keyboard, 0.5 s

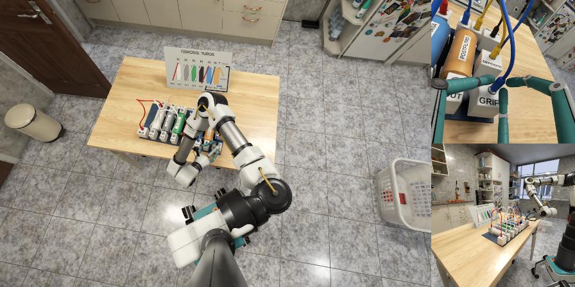R 11 1027 390, 50 45 74, 85 -7 -53, 16, tips 0 -22 199, 10 6 197, -8 5 197. Base. Camera 1121, 0 93 36, 100 0 0

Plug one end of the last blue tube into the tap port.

> a3 r16 w5 k26 j17 z10 thumb 0 2 1 index 6 3 2 middle -7 4 2
